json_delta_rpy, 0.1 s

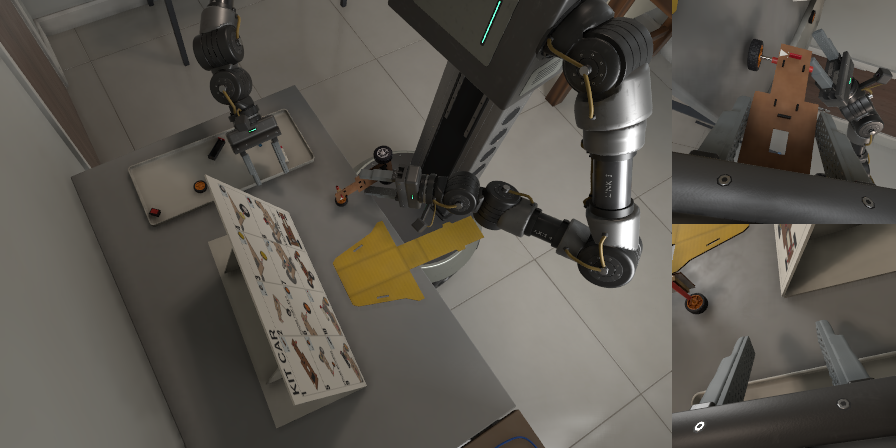R 512 -85 55, 8 77 -64, 98 -18 -9, 57. L 350 65 62, 59 -76 -27, 18 -20 96, 59. Base. Camera 801 436 1032, -31 -31 -90, -79 61 6

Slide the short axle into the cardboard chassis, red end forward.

{"right": {"position": {"x": 19.0, "y": -14.6, "z": 1.2}, "rotation": {"roll": -1.2, "pitch": -0.8, "yaw": -2.6}}, "left": {"position": {"x": 0.1, "y": 0.8, "z": -1.1}, "rotation": {"roll": 0.5, "pitch": 0.7, "yaw": 0.0}, "grip": 0.51}}
